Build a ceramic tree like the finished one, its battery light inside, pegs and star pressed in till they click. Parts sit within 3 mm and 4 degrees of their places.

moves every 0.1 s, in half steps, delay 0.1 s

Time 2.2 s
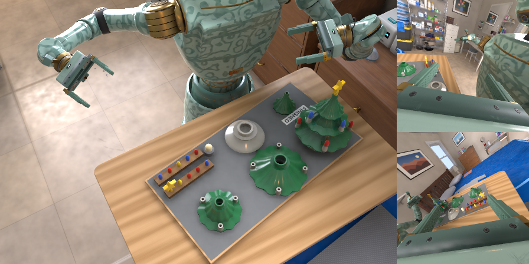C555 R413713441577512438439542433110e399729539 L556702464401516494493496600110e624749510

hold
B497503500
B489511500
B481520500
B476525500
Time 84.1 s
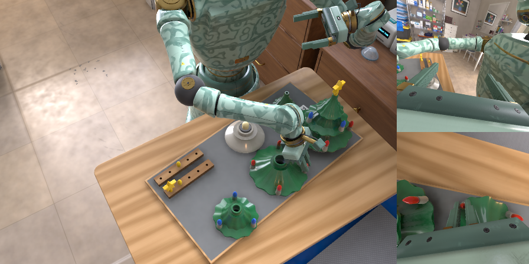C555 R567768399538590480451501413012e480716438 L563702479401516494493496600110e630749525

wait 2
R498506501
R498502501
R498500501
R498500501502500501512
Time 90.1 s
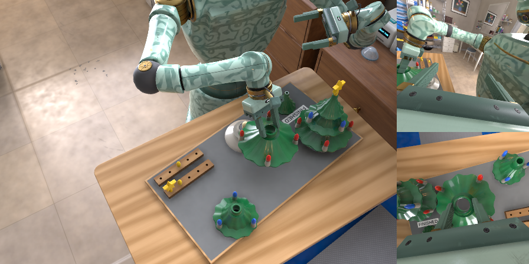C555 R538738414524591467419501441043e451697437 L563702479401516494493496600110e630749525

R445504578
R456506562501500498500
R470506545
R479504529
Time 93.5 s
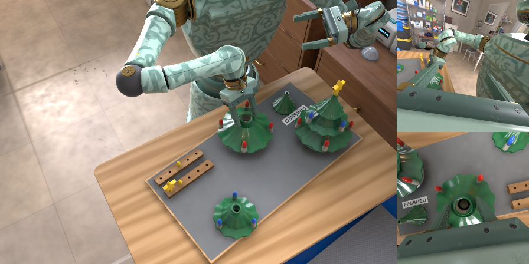C555 R523751435523592467419500442059e439704440 L563702479401516494493496600110e630749525

R496448484500502500500
R491440466500504500500
R487458433500506500500
R483482403500506500500
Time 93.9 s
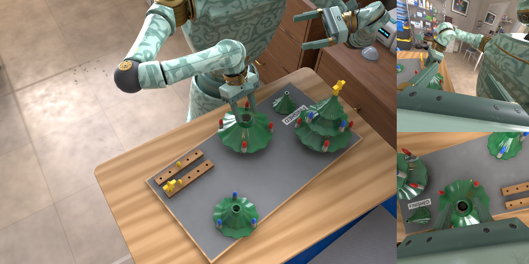C555 R522742432523592467418500443050e438699440 L563702479401516494493496600110e630749525

R480498387498506499500
R479500383498506499500
R480504385498506499500
R480508387498506499500
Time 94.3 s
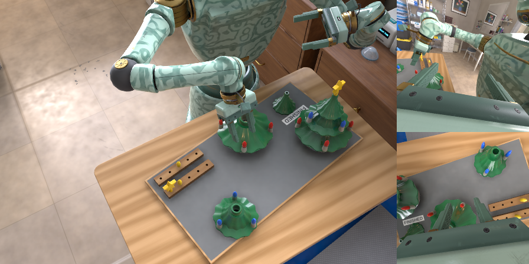C555 R518740409522592466416500446050e436699441 L563702479401516494493496600110e630749525

R480518387496506499500
R481526390496508499500
R482536394498508499500
R483540399498506499500
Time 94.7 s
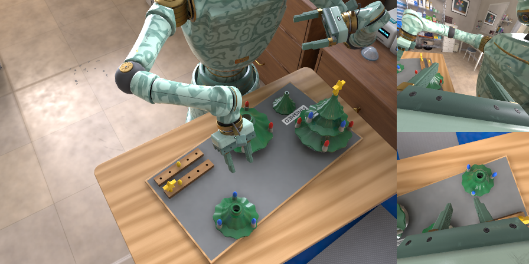C555 R514743386521591465413501450050e440702440 L563702479401516494493496600110e630749525

R484542414496504499500
R487540431496504499500
R491532453498504501500
R496520472
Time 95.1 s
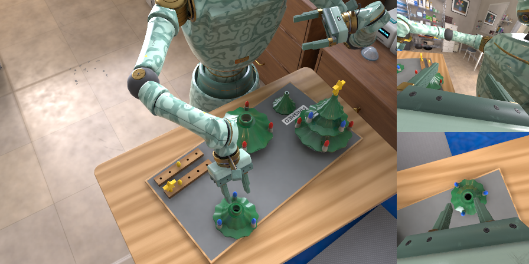C555 R511752367521591464412501453050e448706438 L563702479401516494493496600110e630749525

R498510487
hold
hold
hold
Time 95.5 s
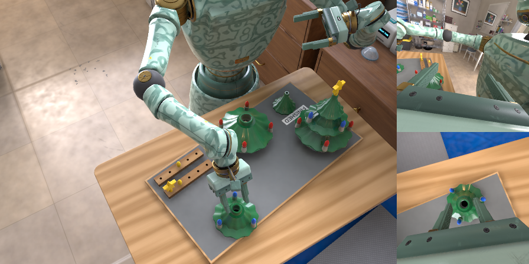C555 R510755363520591463411500454050e451707437 L563702479401516494493496600110e630749525

hold
R500506500
R500514500
R500524500499500498500
R499526502
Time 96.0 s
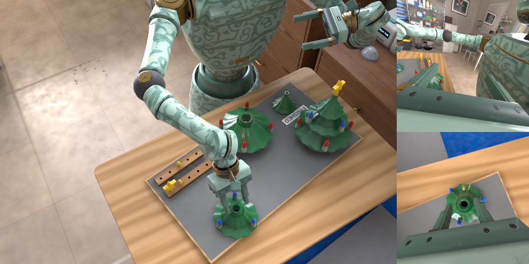C555 R510757363519591463411500454050e451708437 L563702479401516494493496600110e630749525

R499524502
R499516502
hold
hold
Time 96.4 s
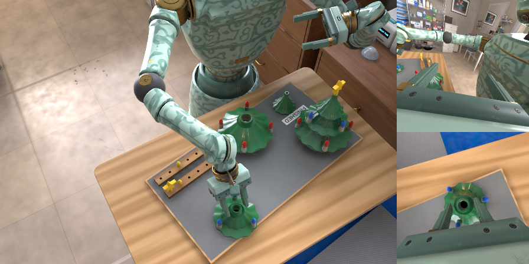C555 R510761363520590462411501454050e451711438 L563702479401516494493496600110e630749525

R500498500
R500500500500500500460
R500500500500500500460
R499498502500500500467
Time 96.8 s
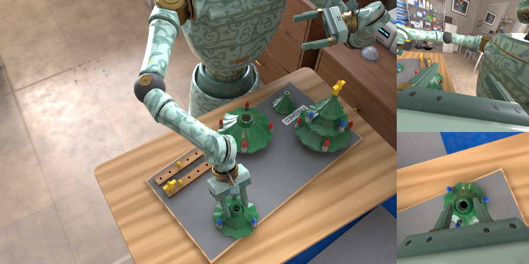C555 R510762363520590462411501454048e451711438 L563702479401516494493496600110e630749525

hold
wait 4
R499484502
R501468504
R502446520500504500500
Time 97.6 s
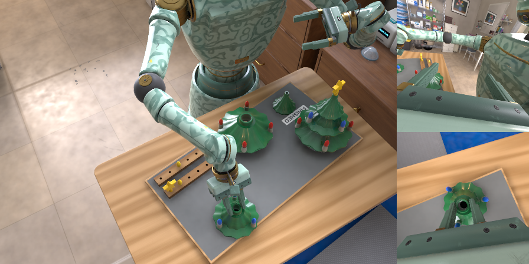C555 R510761363520590462411501454031e451710437 L563702479401516494493496600110e630749525

R505432539500508500500
R507420559500510500500
R508414569500512500500
R510414576500514500500
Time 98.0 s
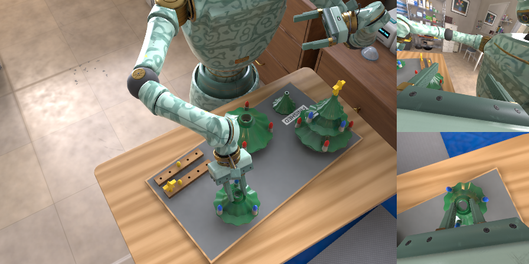C555 R511748370518590462409501458031e446704438 L563702479401516494493496600110e630749525

R513420583500514500500
R513434594500514500500
R515450603500514500500
R517470610500516500500
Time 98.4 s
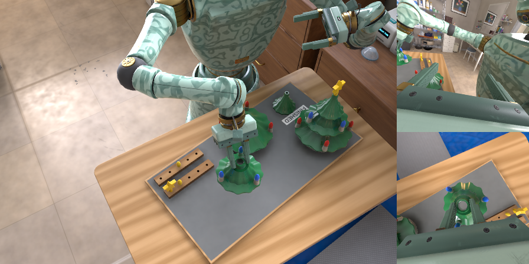C555 R513734385515590460406500466031e441695439 L563702479401516494493496600110e630749525

R518488614502516501500
R517498616502514499500
R517502616501514498500
R518506614500514500500
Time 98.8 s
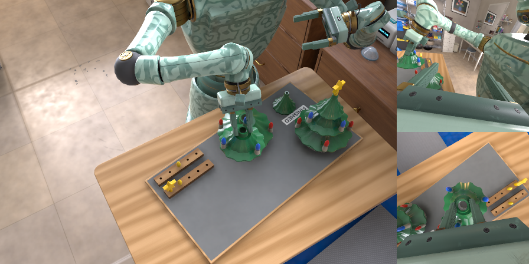C555 R517729411510590458402500478031e441691440 L563702479401516494493496600110e630749525

R517508610502514501500
R515508596502512501500
R511506581500510500500
R509506559501506498500e533488495
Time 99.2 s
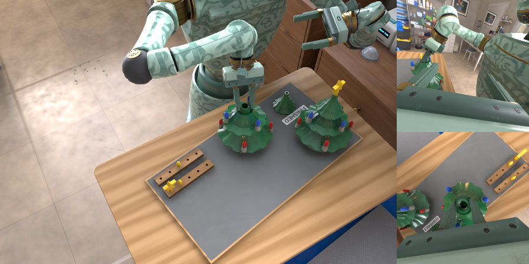C555 R520730430506590458401500487031e448689438 L563702479401516494493496600110e630749525

R506504537e519486499
R503500518502502501500
hold
hold
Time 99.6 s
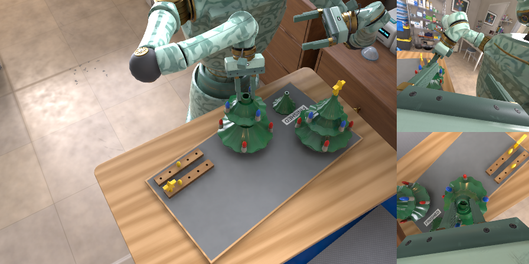C555 R521731441505590457400501491031e453686437 L563702479401516494493496600110e630749524

hold
hold
R500502492498500499500
R502508480
R502514473
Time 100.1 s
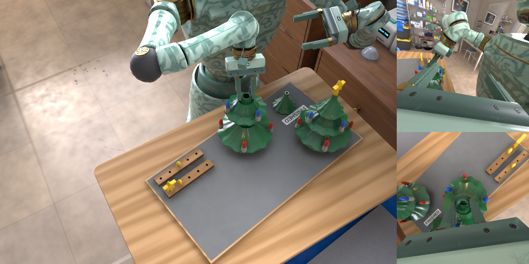C555 R522731441504590458400500491031e453686437 L563702479401516494493496600110e630749525

R502518473
R501520484
R501522496
R499520502
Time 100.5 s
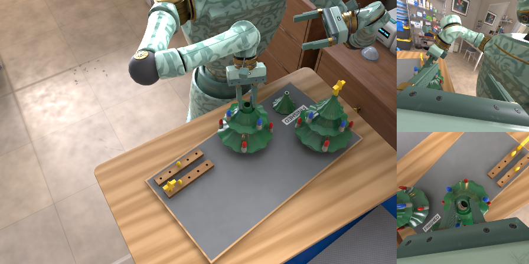C555 R522735436504590457400501491031e451689437 L563702479401516494493496600110e630749525

R499516502
R499508502
hold
hold
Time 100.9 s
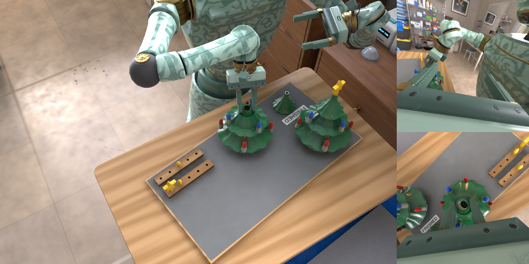C555 R522739435504590457400500491031e452691437 L563702479401516494493496600110e630749525

R500498500500500500500
hold
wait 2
R499500502500500500517
hold
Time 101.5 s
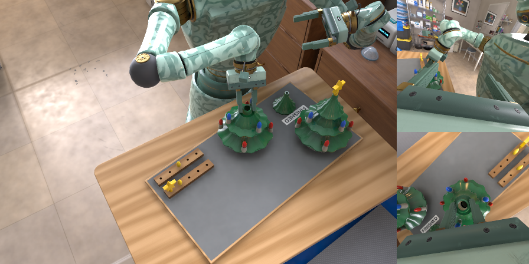C555 R522739435504590457400500491031e452691437 L563702479401516494493496600110e630749525

R499502504
R499502502
hold
hold
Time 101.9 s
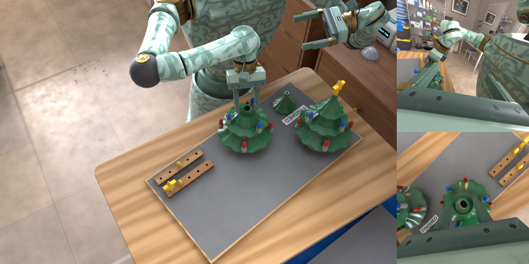C555 R522739435504590457400500491048e452692437 L563702479401516494493496600110e630749525

R499486502 L503494509
R499472502500498500486 L508486521
R506460508500490500500 L514474536
R517458513500480500500 L521464548
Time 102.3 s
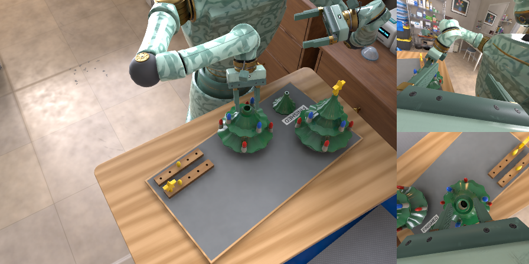C555 R522737435504590457400500491037e452690437 L564701481401516494493496600110e631749525

R535472529502470501500 L525452556
R552488543502466501500 L524446558
R560498550502464501500 L520452550
R562502550502464501500 L517462541
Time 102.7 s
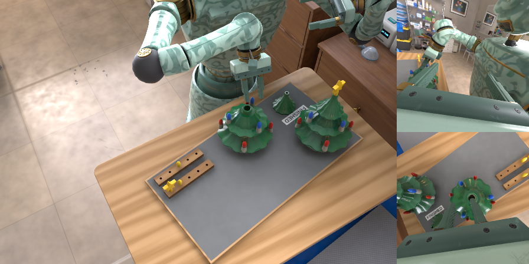C555 R528731440511591459403500475034e456687437 L568692490401516494493496600110e635745527

R560506550502464501500 L512472529
R560510551502466501500 L507480519
R558520551502464501500 L503490511
R555530548502464501500 L501496504
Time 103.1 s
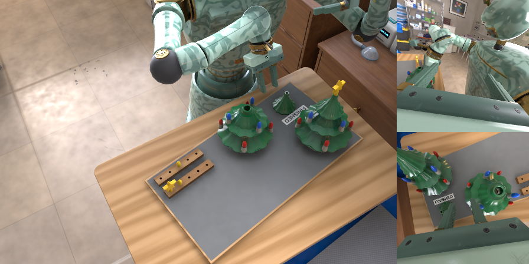C555 R541732450520591464413500451034e468688436 L571685497401516494493496600110e638742526

R550540542501464498500
R545548539501464498500
R538554534502466501500
R531556528502468501500
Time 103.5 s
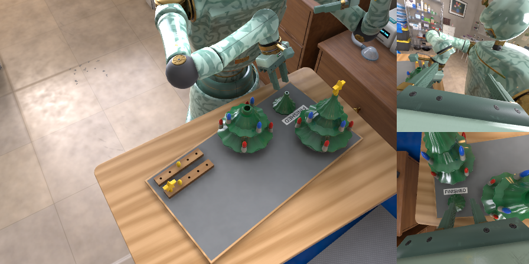C555 R553740461530591473431500427034e477694436 L571684498401516494493496600110e638742526

R526550525502472501500
R519540520500476500500
R514528515501484498500
R508518509501490498500
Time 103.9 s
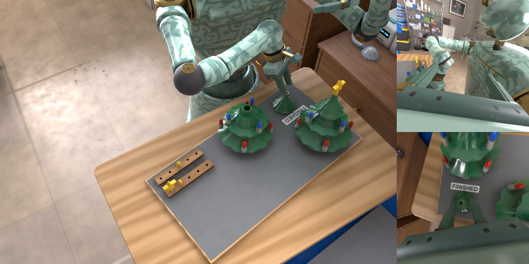C555 R559751466534592480448501415034e481702437 L571684498401516494493496600110e638742526

R503508505500494500500
hold
hold
hold
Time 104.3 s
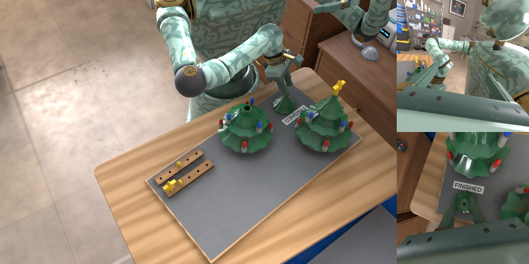C555 R560753467535592482452501412034e481704437 L571684498401516494493496600110e638742526

hold
hold
hold
L499498502
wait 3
R502506499
R503514497
R502524499
R500528500
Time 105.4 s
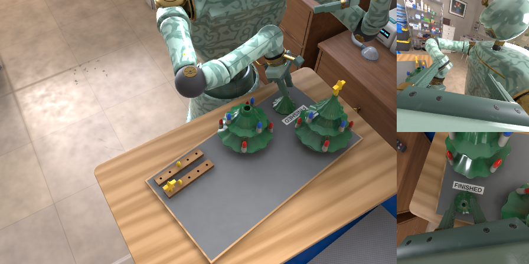C555 R561755467535592482452501412034e481704437 L571684498401516494493496600110e638742526

R500524500
R500516500
hold
R499502502
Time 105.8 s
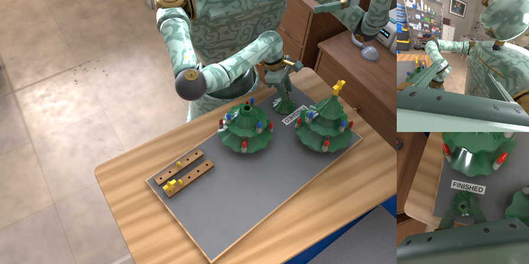C555 R561760466535592482452501412034e481708437 L571684498401516494493496600110e638742526

R499500502500500500466
hold
hold
hold
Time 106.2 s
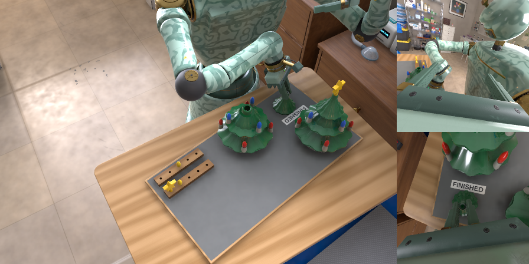C555 R561760467535592482452501412016e481708437 L571684498401516494493496600110e638742526

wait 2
R499484502
R498468499
R491448495
R482430490
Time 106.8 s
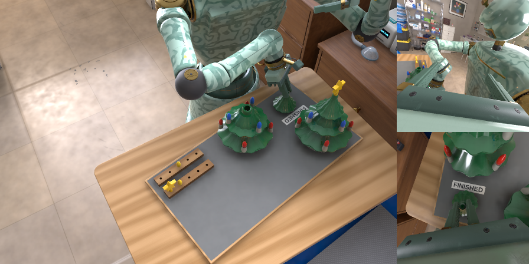C555 R561757467535592482452501412016e481706437 L571684498401516494493496600110e638742526

R474412484500502500500 L498498501
R468400480
R465394479500504500500
R463396478 L499500502
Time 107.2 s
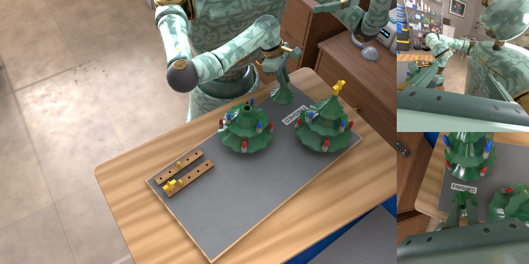C555 R556740463535592482452501412016e475695436 L571684498401516494493496600110e638742526

R456402472
R446414465499502502500
R430442454
R416470445500504500500
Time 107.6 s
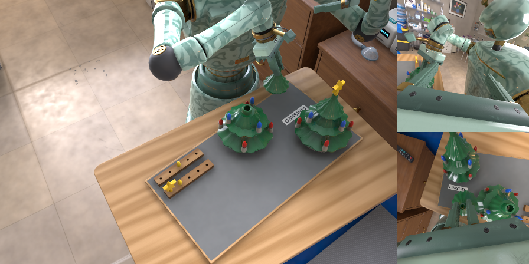C555 R546720457535592481450501413016e464684437 L571684498401516494493496600110e638742526

R409492441
R409504443
R421508449499502502500
R437508460
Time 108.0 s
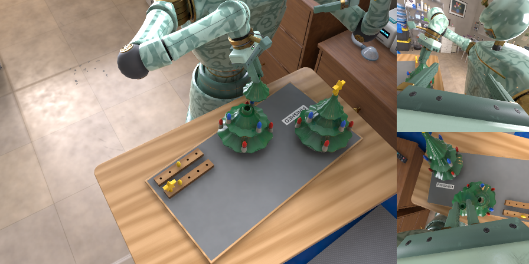C555 R528716446535592481449502414016e442686440 L571684498401516494493496600110e638742526

R456508472
R472506483500502500500
R486502492
hold
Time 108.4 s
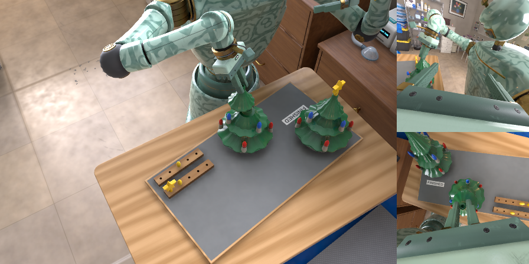C555 R518718439534592481448501415016e431688444 L571684498401516494493496600110e638742526

hold
hold
hold
R510502495
R520504489
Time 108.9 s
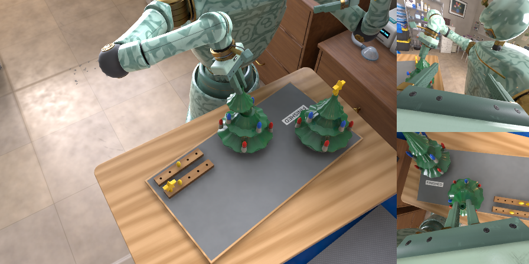C555 R518718439534592480448501415016e430688445 L571684498401516494493496600110e638742526

R527510487
R524514489
R514520494
R505522497
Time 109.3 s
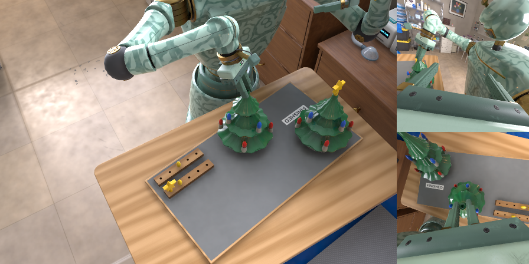C555 R522720436534592480448501415016e435689442 L571684498401516494493496600110e638742526

R500520500
R499516502
R499510502
hold
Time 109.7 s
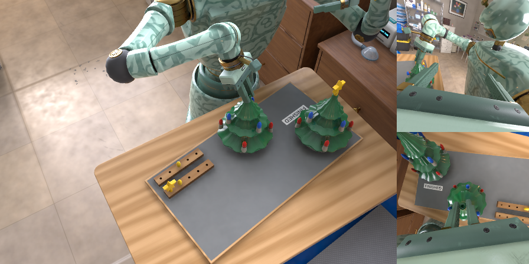C555 R523725435534592480448501415016e435692442 L571684498401516494493496600110e638742526

hold
R500498500
hold
hold
hold
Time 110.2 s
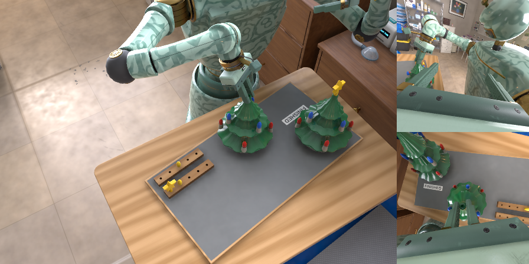C555 R523725435534592480448501415016e435692442 L571684498401516494493496600110e638742526

R499500502500500500516
hold
R499502502
R499502502
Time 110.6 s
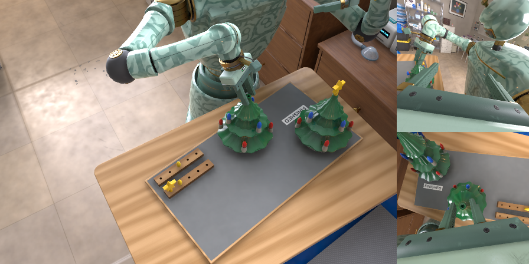C555 R523725435534592480448501415032e435692442 L571684498401516494493496600110e638742526

hold
hold
R498486501
R498470499500502500496
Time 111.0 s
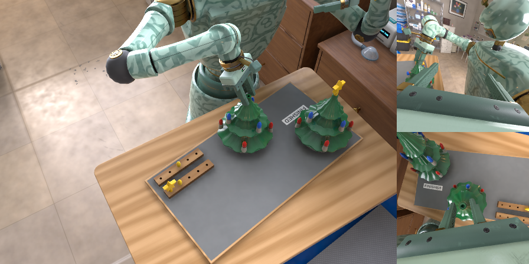C555 R523725435534592480448501415032e435692442 L571684498401516494493496600110e638742526

R495458496500510500500
R488456490500518500500
R473470477500528500500
R458488465498534501500
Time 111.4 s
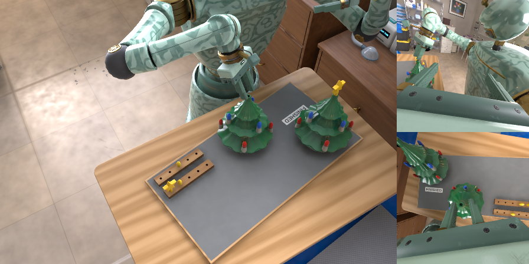C555 R521717434532592477440501420028e435688442 L571684498401516494493496600110e638742526

R448498457498536501500
R449500455500536500500
R448500457500536500500
R448500457499536502500
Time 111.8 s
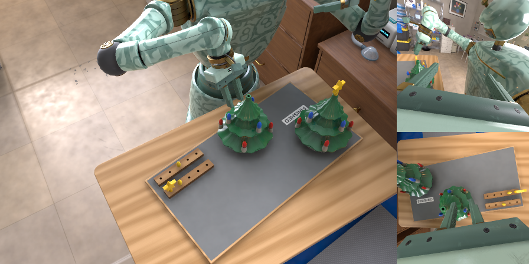C555 R511717425525592470421501438028e429687445 L571684498401516494493496600110e638742526

R448498457499538502500
R450498458499538502500
R449500460498536501500
R448502459498536499500
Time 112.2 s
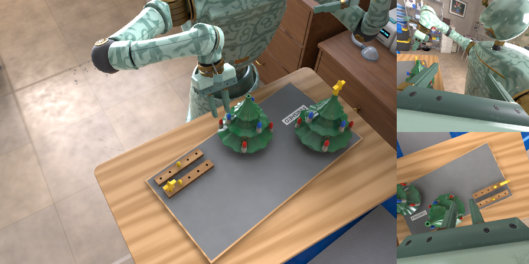C555 R502717417516592465409500459028e425687448 L571684498401516494493496600110e638742526

R448506459498536499500
R449510460499538502500
R451516462499538502500
R453518463499536502500
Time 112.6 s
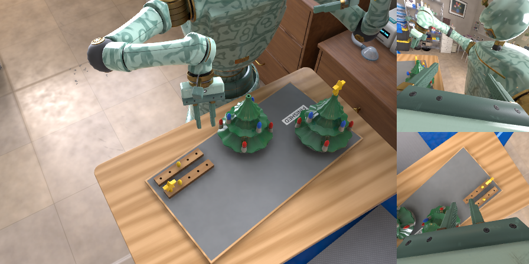C555 R490719407504592461401499488028e422688450 L571684498401516494493496600110e638742526

R453524463500536500500
R454528465498536499500
R455532468498536501500
R457536468498536501500
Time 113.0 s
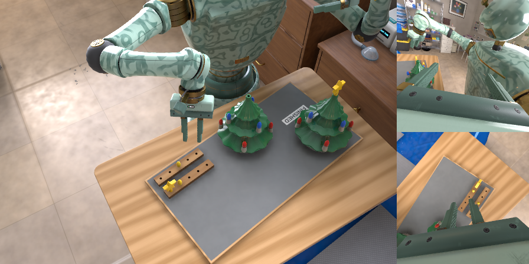C555 R480724399493592461401499515028e420690451 L571684498401516494493496600110e638742526

R461538471499536502500
R464542474500536500500
R468546476498536499500
R467548478498536501500
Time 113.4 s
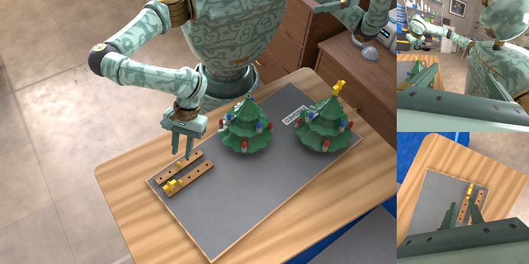C555 R471733392483592464409499541028e421693450 L571684498401516494493496600110e638742526

R470550481499536502500
R472550481500536500500
R472550481498536499500e511508493
R474548484498534499500e513504491
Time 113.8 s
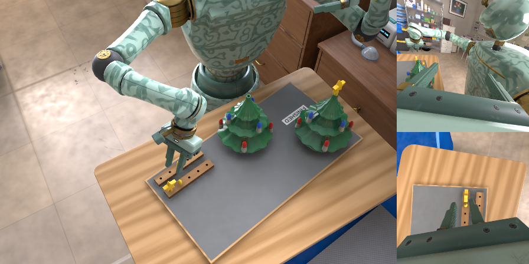C555 R465744388473592470423498564028e423697448 L571684498401516494493496600110e638742526

R479540487498530499500
R482534490499524502500
R488524492499516502500
R493514496500510500500
